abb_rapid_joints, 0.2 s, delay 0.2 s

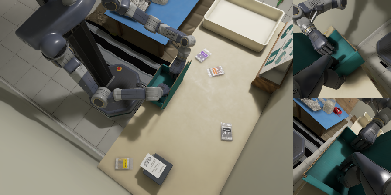R joints 7 49 -37 64 54 -89 -62, 536 -29 19, 5 -12 -99, -3 99 -12, 14, tips 15 32 124, 21 61 125, 4 62 125, -13 62 122, -28 64 109. L joints 29 47 -41 67 66 -93 -76, 532 140 22, 5 0 -100, 2 100 1, 4, tips 15 -39 122, 21 -58 124, 4 -58 123, -12 -58 120, -28 -59 109. Torso joints 532. Base. Camera 795 -418 1194, -26 26 -93, 83 56 -7
T_ROB_R: MoveAbsJ [6.6,49.4,-37.3,63.8,53.8,-89.0,-62.2], vmax, fine, tool0;
T_ROB_R: g_MoveTo 14.3;
T_ROB_R: Set_thumb [14.9,32.3,124.1];
T_ROB_R: Set_index [21.1,61.4,125.1];
T_ROB_R: Set_middle [4.0,61.6,125.4];
T_ROB_R: Set_ring [-12.6,62.1,121.6];
T_ROB_R: Set_little [-28.0,63.6,109.0];
T_ROB_L: MoveAbsJ [28.8,47.0,-41.5,67.3,66.2,-93.5,-76.4], vmax, fine, tool0;
T_ROB_L: g_MoveTo 3.6;
T_ROB_L: Set_thumb [15.3,-39.1,122.3];
T_ROB_L: Set_index [21.1,-57.6,124.0];
T_ROB_L: Set_middle [3.8,-57.8,123.3];
T_ROB_L: Set_ring [-12.4,-58.5,120.1];
T_ROB_L: Set_little [-27.7,-59.0,109.4];
Set_torso [532.4];
Set_base [0.0,0.0,0.0];

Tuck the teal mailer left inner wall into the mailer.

T_ROB_R: MoveAbsJ [6.6,50.5,-37.2,65.1,53.7,-91.2,-60.5], vmax, fine, tool0;
T_ROB_R: g_MoveTo 22.9;
T_ROB_R: Set_thumb [14.9,32.0,124.5];
T_ROB_R: Set_index [22.8,78.9,128.7];
T_ROB_R: Set_middle [4.0,61.6,125.5];
T_ROB_R: Set_ring [-12.6,62.0,121.7];
T_ROB_L: MoveAbsJ [28.5,47.0,-41.5,67.6,66.5,-93.4,-76.1], vmax, fine, tool0;
T_ROB_L: g_MoveTo 0.0;
T_ROB_L: Set_thumb [16.7,-63.0,110.4];
T_ROB_L: Set_index [20.0,-45.4,119.2];
T_ROB_L: Set_middle [4.7,-53.6,121.1];
T_ROB_L: Set_ring [-12.4,-56.6,120.1];
T_ROB_L: Set_little [-27.7,-58.8,109.4];
Set_base [0.0,-0.1,0.0];
